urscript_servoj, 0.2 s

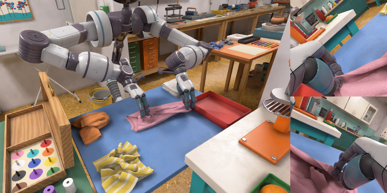R joints -49 122 52 132 4 -77 121, 692 -235 41, 47 0 -88, 85 -27 45, 0, tips 21 60 149, 34 63 153, 5 68 154. L joints 95 31 -72 110 25 -77 59, 783 -28 55, 23 1 -97, -94 25 -22, 0, tips 21 -53 150, 30 -71 154, 6 -69 153. Torso joints 364. Base. Camera 1323 -623 585, -73 46 -51, 55 83 -5
servoj([-0.8621, 2.1369, 0.9005, 2.3070, 0.0698, -1.3452, 2.1122]) # right
rq_move(255) # right
set_thumb([0.021, 0.060, 0.149]) # right
set_index([0.034, 0.063, 0.153]) # right
set_middle([0.005, 0.068, 0.154]) # right
servoj([1.6570, 0.5400, -1.2590, 1.9167, 0.4341, -1.3368, 1.0298]) # left
rq_move(255) # left
set_thumb([0.021, -0.053, 0.150]) # left
set_index([0.030, -0.071, 0.154]) # left
set_middle([0.006, -0.069, 0.153]) # left
set_torso([0.364])
set_base([0.000, 0.000, 0.0000])

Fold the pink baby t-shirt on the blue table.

servoj([-0.8619, 2.1372, 0.9006, 2.3076, 0.0702, -1.3466, 2.1121]) # right
set_thumb([0.026, 0.082, 0.138]) # right
set_index([0.029, 0.047, 0.145]) # right
set_middle([0.007, 0.056, 0.148]) # right
servoj([1.6440, 0.5487, -1.2676, 1.9343, 0.3788, -1.3180, 1.0402]) # left
set_thumb([0.026, -0.079, 0.138]) # left
set_index([0.029, -0.049, 0.145]) # left
set_middle([0.007, -0.061, 0.149]) # left
set_base([0.000, 0.000, -0.0001])
